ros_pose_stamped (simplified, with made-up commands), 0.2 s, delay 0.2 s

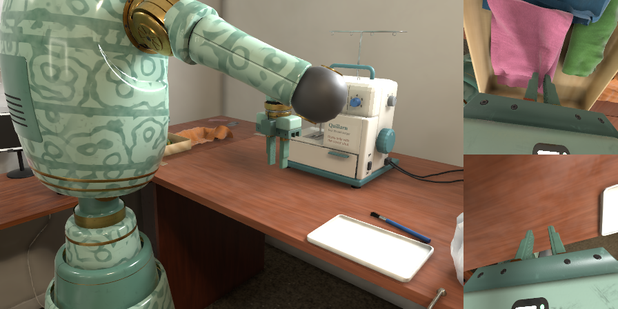R 351 -285 105, 1 -2 -100, -5 -100 2, 30. L 335 272 35, -1 0 -100, 100 1 -1, 12. Base. Camera -355 -870 416, 65 69 -31, 73 -68 0
right_pose: {position: {x: 0.3514, y: -0.2854, z: 0.1046}, orientation: {x: 1.000, y: -0.023, z: 0.006, w: 0.009}}
right_gripper: {position: 0.0300}
left_pose: {position: {x: 0.3349, y: 0.2721, z: 0.0353}, orientation: {x: -0.703, y: -0.711, z: 0.003, w: 0.003}}
left_gripper: {position: 0.0117}
base: {forward: 0.0000, left: 0.0000, turn_left: 0.000}

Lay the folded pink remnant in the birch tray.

left_pose: {position: {x: 0.3353, y: 0.2721, z: 0.0351}, orientation: {x: -0.703, y: -0.711, z: 0.003, w: 0.003}}
left_gripper: {position: 0.0087}
